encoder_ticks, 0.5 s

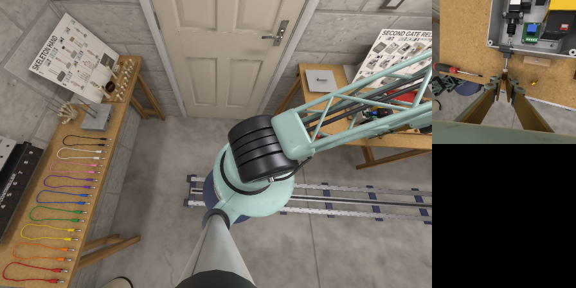R joints 121 57 93 10 44 99, -329 -674 863, 22 14 -96, -71 -65 -26, 13. Torso joints 224. Base. Head -45 69. Camera 20 171 1627, 26 -26 -93, -71 -71 0
3425,2691,3108,2158,2554,3175,13,224,0,0,2048,1535,2829

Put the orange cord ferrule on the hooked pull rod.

3421,2692,3106,2162,2554,3176,0,224,0,0,2048,1535,2829
